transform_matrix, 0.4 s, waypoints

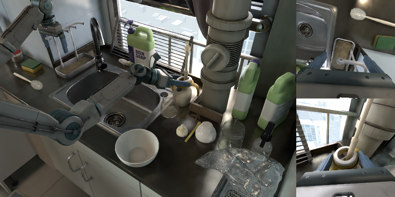R 800 -539 95, 59 -74 -33, -68 -67 29, 76. L 704 78 160, 0 0 -100, 0 100 0, 110. Camera -9 -841 744, 65 39 -66, 48 -88 -4
right matrix: 0.438 -0.679 0.589 0.800 -0.050 -0.673 -0.738 -0.539 0.897 0.294 -0.329 0.095; gripper: 0.076
left matrix: -1.000 -0.001 -0.002 0.704 -0.001 1.000 0.001 0.078 0.002 0.001 -1.000 0.160; gripper: 0.110

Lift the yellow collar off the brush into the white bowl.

right matrix: 0.212 -0.896 0.389 0.794 -0.422 -0.443 -0.791 -0.540 0.881 0.003 -0.473 0.212; gripper: 0.072
left matrix: -1.000 -0.001 -0.001 0.704 -0.001 1.000 0.001 0.077 0.001 0.001 -1.000 0.160
